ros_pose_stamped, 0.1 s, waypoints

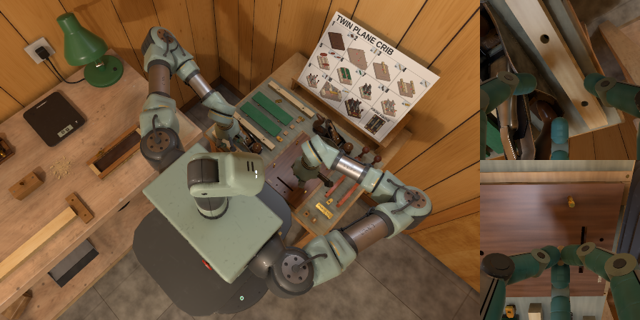R 370 -59 95, -1 0 -100, -86 51 0, 3, tips 0 -9 145, 9 5 145, -8 5 145. L 313 253 63, 12 0 -99, -99 0 -12, 50, tips 0 33 147, 28 -17 147, -28 -17 147. Base. Camera -53 -159 1153, 28 27 -92, 70 -72 0
right_pose: {position: {x: 0.3705, y: -0.0595, z: 0.0945}, orientation: {x: 0.496, y: -0.868, z: 0.000, w: 0.005}}
right_gripper: {position: 0.0027}
right_thumb: {thumb_x: 0.0000, thumb_y: -0.0086, thumb_z: 0.1452}
right_index: {index_x: 0.0086, index_y: 0.0048, index_z: 0.1449}
right_middle: {middle_x: -0.0080, middle_y: 0.0052, middle_z: 0.1450}
left_pose: {position: {x: 0.3125, y: 0.2531, z: 0.0630}, orientation: {x: -0.706, y: 0.706, z: -0.043, w: 0.043}}
left_gripper: {position: 0.0498}
left_thumb: {thumb_x: 0.0000, thumb_y: 0.0332, thumb_z: 0.1466}
left_index: {index_x: 0.0283, index_y: -0.0165, index_z: 0.1467}
left_middle: {middle_x: -0.0283, middle_y: -0.0165, middle_z: 0.1467}
base: {forward: 0.0000, left: 0.0000, turn_left: 0.000}

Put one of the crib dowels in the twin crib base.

right_pose: {position: {x: 0.3912, y: -0.0267, z: 0.0703}, orientation: {x: 0.491, y: -0.871, z: 0.001, w: 0.005}}
right_gripper: {position: 0.0000}
right_thumb: {thumb_x: 0.0000, thumb_y: 0.0006, thumb_z: 0.1396}
right_index: {index_x: -0.0036, index_y: -0.0018, index_z: 0.1373}
right_middle: {middle_x: 0.0037, middle_y: -0.0028, middle_z: 0.1372}
left_pose: {position: {x: 0.3122, y: 0.2522, z: 0.0635}, orientation: {x: -0.709, y: 0.703, z: -0.042, w: 0.038}}
left_gripper: {position: 0.0504}
left_thumb: {thumb_x: 0.0000, thumb_y: 0.0329, thumb_z: 0.1459}
left_index: {index_x: 0.0285, index_y: -0.0169, index_z: 0.1462}
left_middle: {middle_x: -0.0284, middle_y: -0.0169, middle_z: 0.1462}
base: {forward: 0.0005, left: -0.0002, turn_left: 0.000}
